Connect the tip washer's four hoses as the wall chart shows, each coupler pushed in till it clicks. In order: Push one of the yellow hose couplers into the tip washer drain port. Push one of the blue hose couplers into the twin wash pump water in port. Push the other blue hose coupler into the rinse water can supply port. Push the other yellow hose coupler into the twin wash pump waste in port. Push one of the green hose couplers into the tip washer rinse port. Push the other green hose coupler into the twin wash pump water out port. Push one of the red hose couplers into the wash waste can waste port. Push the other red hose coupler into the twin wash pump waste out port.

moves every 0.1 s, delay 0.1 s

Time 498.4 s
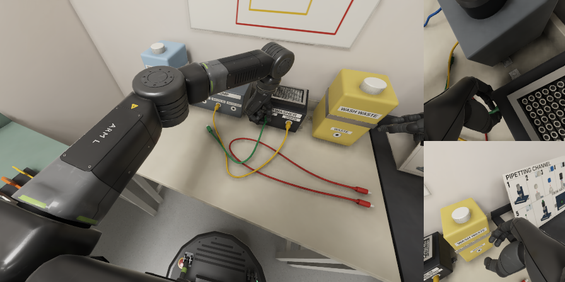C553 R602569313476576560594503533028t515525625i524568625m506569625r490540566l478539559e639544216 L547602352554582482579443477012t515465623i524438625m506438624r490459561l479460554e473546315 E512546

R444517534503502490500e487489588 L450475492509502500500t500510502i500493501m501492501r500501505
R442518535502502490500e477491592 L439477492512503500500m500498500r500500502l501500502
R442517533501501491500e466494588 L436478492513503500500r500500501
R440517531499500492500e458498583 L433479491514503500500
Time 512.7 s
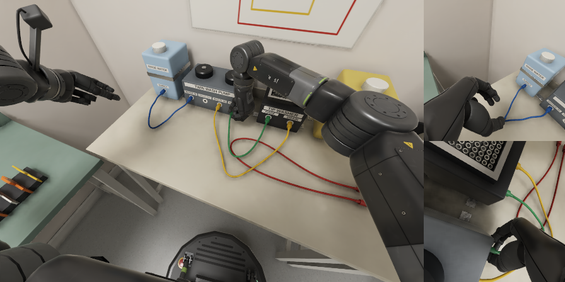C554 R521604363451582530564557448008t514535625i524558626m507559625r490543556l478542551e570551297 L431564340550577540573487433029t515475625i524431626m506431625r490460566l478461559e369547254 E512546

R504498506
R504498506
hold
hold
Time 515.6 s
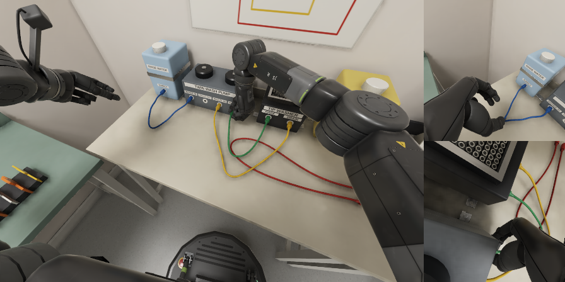C554 R521605364450582527562556444008t513536624i525558626m507560626r490543556l478542551e567551297 L431564340550577540573487433029t515475625i524431626m506431625r490460566l478461559e369547254 E512546

R503498505
hold
L501499500
hold
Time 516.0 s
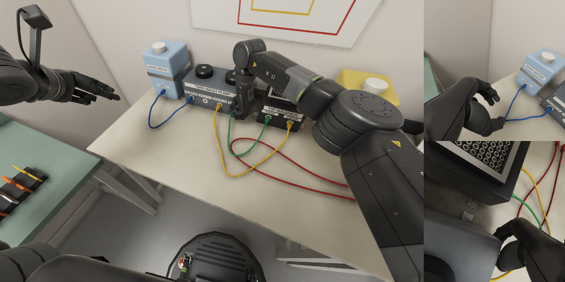C553 R522605365450582526562556444008t513536624i524559626m506560626r490543556l478542551e566551297 L431564340550577540573487433029t515475625i524431626m506431625r490460566l478461559e369547254 E512546

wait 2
R503498504t506533484i496481492m499483492
R504497506t506534483m499482491
R505497507
R505497509
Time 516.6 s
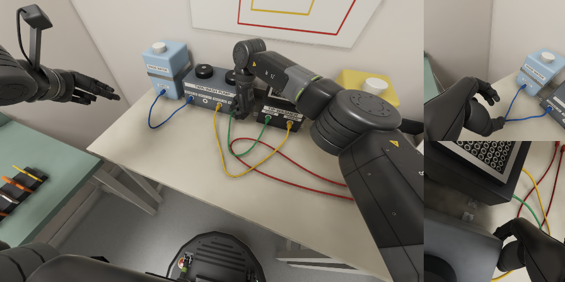C553 R522605366449582526562555444007t513537624i526559626m508561626r490543556l478542551e565551298 L431564341550577540573487433029t515475625i524431626m506431625r490460566l478461559e369547255 E512546

R506497511
R507496513
R508496514
R508496515
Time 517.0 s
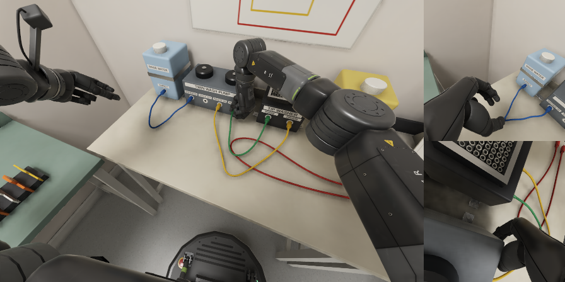C553 R522604367450582526562555444007t513539624i526560627m509562626r490543556l478542551e562551299 L431564341550576540573487433029t515475625i524431626m506431625r490460566l478461559e369547255 E512546

R509497515
R510497516
hold
R501502504500500500500
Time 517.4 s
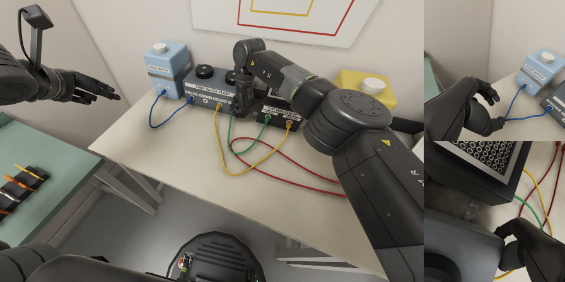C553 R522604369450582528561556444007t512540623i526561627m508563626r490543556l478542551e561551300 L431564341550576541573487433029t515475625i524431626m506431625r490460566l478461559e370547257 E512546

hold
hold
hold
hold
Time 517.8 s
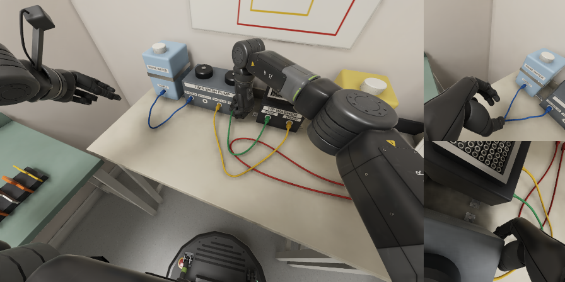C553 R522604367451582529561556444007t513540623i526561627m509563626r490543556l478542551e563551298 L431564341550577540573487433029t515475625i524431626m506431625r490460566l478461559e369547255 E512546

R503501505
R502501504
R502501503
R502501502
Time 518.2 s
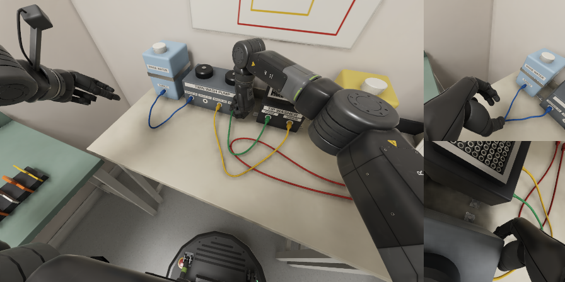C553 R522604367451582529561556444007t514540623i527561627m509562626r490543556l478542551e564551298 L431564341550577540573487433029t515475625i524431626m506431625r490460566l478461559e369547255 E512546

R502501501
hold
R502500500
R502501499
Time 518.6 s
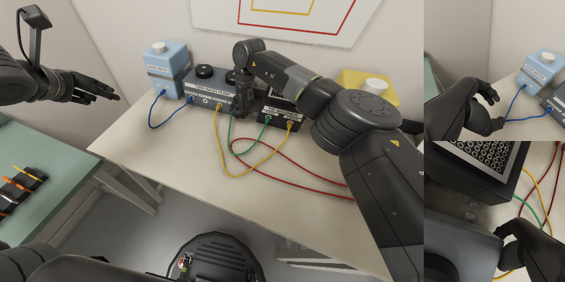C553 R522604366450582528561556444007t514539624i527560627m509562626r490543556l478542551e565551298 L431564340550577540573487433029t515475625i524431626m506431625r490460566l478461559e369547254 E512546

R501501497
R501501497
R501501496
hold
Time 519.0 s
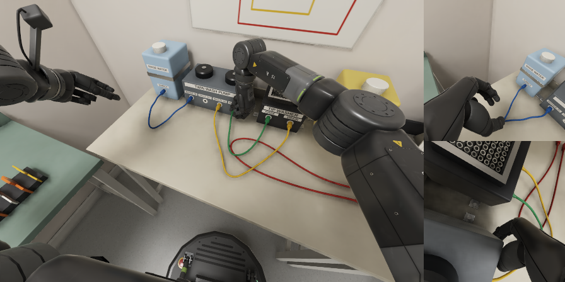C554 R522605365450582529561556445007t514538624i527559627m510561626r490543556l478542551e566551297 L431564340550577540573487433029t515475625i524431626m506431625r490460566l478461559e369547254 E512546

hold
hold
R501498498500500500500
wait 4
R501499499500500500500
hold
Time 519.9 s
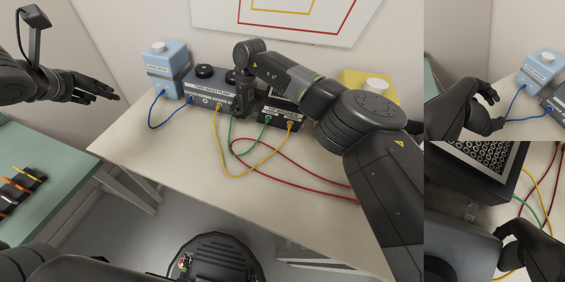C554 R522605365451582529561556444007t514538624i527559626m510561626r490543556l478542551e567551297 L431564340550577540573487433029t515475625i524431626m506431625r490460566l478461559e369547254 E512546

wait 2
Rt505531485i494481492
Rt503519492i495489495m496488494r500499502l501499502
Rt502499499i498501498m498500498r500498506l501498506
Rt501488500i498509499m498507499l501497506
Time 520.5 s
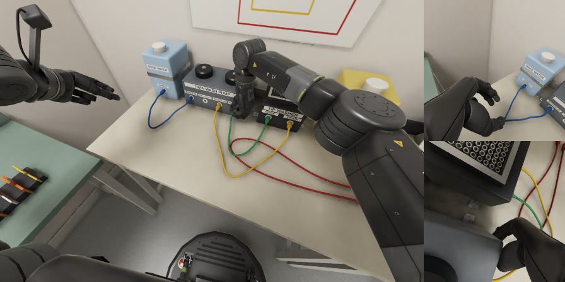C554 R522605366451582529561556445008t513537624i525559626m508561626r490542557l479541552e566551297 L431564340550577540573487433029t515475625i524431626m506431625r490460566l478461559e369547254 E512546

Rt502487500i499510499m499509499l500499506
Rt501488500i499509500m499508500r500500502
Rt501492500i500503500m499503500r500500502l500500502
Rm500500501r500500502l500500501
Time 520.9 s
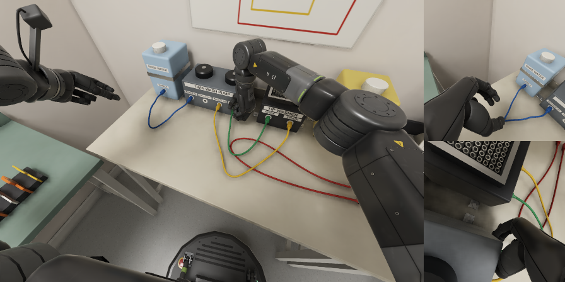C553 R522605366451582529561556445031t515524624i524570625m506570625r490541563l479539558e567551297 L431564340550577540573487433029t515475625i524431626m506431625r490460566l478461559e369547254 E512546

R501496496t501497501r500500502
R504490490499499501500t501499501r500500502
R506483481t500501501
R504478469502501499500t500504500
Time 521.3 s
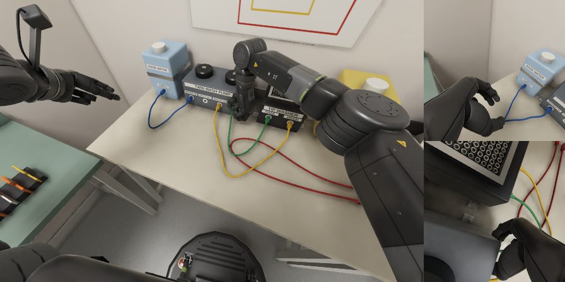C554 R523603363450582528561556445034t516520625i524569625m507569626r490541565l478539559e572550296 L431564340550577540573487433029t515475625i524431626m506431625r490460566l478461559e369547254 E512546

R499476459506502497500t499504500r500500501
R494474451508503496500
R492474450508503496500
R491475452507503496500
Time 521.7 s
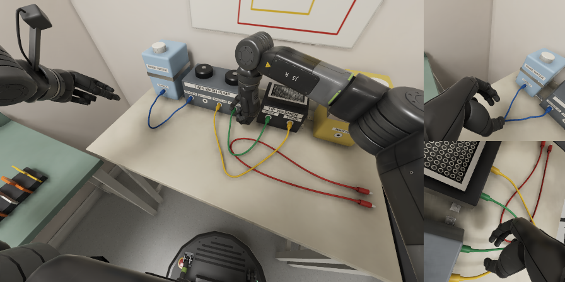C554 R522594348454581536562558447030t515524625i524569625m507569626r490541566l478539559e585547293 L431564340550577540573487433029t515475625i524431626m506431625r490460566l478461559e369547254 E512546

R491477457507502496500
R493480465505501497500
R495485474503501498500e502485498
R497491485
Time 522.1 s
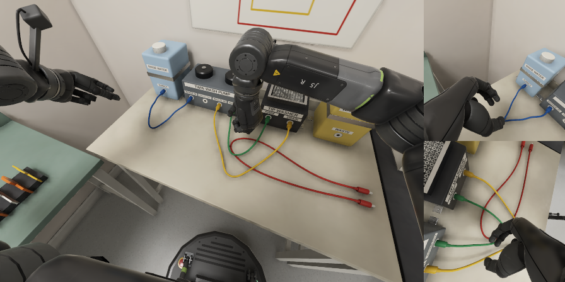C553 R519586334459580544563560451030t515525625i524569625m507569626r490541566l478539559e589542291 L431564340550577540573487433029t515475625i524431626m506431625r490460566l478461559e369547254 E512546

R499496494
R500499499500500500500
hold
hold
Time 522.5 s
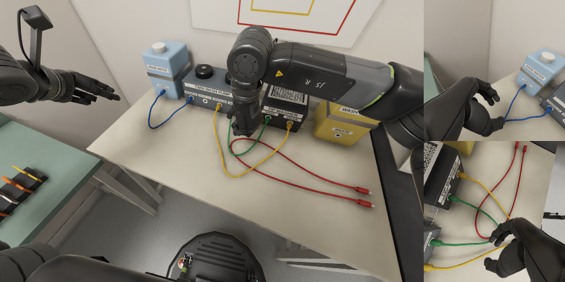C553 R519584332460580545564559451030t515525625i524569625m507569626r490541566l478539559e589540291 L431564340550577540573487433029t515475625i524431626m506431625r490460566l478461559e369547254 E512546

R501499499 B499498494
B496494481
B492490464
B489485449
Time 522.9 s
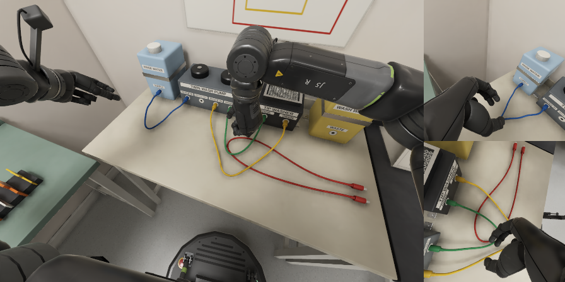C554 R519584331460580545564559451030t515525625i524569625m507569626r490541566l478539559e590540291 L431564340550577540573487433029t515475625i524431626m506431625r490460566l478461559e370547253 E512546

B487482438
B486480432
B485480430
B486481435
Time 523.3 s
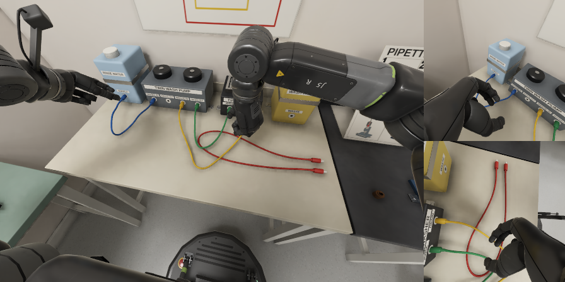C553 R519584331460580545564560451030t515525625i524569625m507569626r490541566l478539559e589540291 L431564340550577540573487433029t515475625i524431626m506431625r490460566l478461559e369547254 E512546

B487484444
B491488458
B494493473
hold
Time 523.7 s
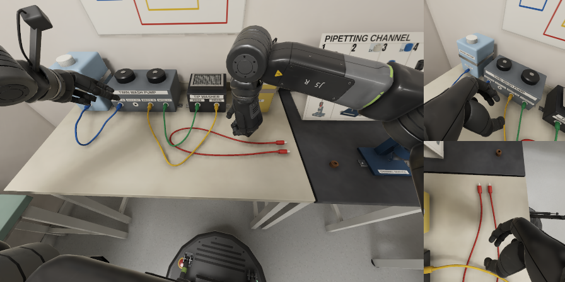C553 R518584332460580545564560451029t515525625i524569625m507569626r490541566l478539559e588540292 L431564341550577540573487433029t515475625i524431626m506431625r490460566l478461559e368547254 E512546

hold
hold
hold
hold
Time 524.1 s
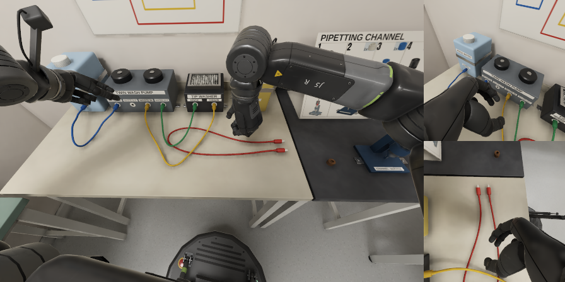C553 R519584332460580545564559451029t515525625i524569625m507569626r490541566l478539559e590540291 L431564340550577540573487433029t515475625i524431626m506431625r490460566l478461559e369547254 E512546

hold
hold
hold
R511494495502497498500 L512503502504501503500
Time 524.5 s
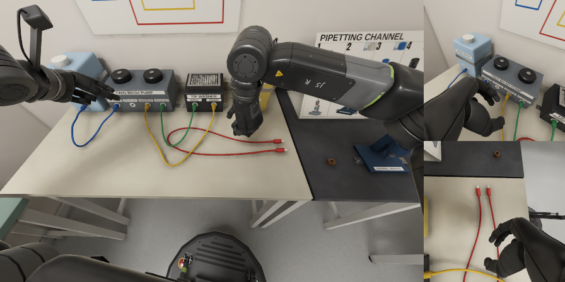C553 R519584332460580545564559451029t515525625i524569625m507569626r490541566l478539559e589540291 L431564340550577540573487433029t515475625i524431626m506431625r490460566l478461559e369547254 E512546

R523488491504494496500e520484489 L526507504507502505500
R538480487507490493500e531474481 L544511507511504509500
R547476484508488491500e537473475 L554514510512505511500
R553472481509486490500e543473467 L561517511513506513500
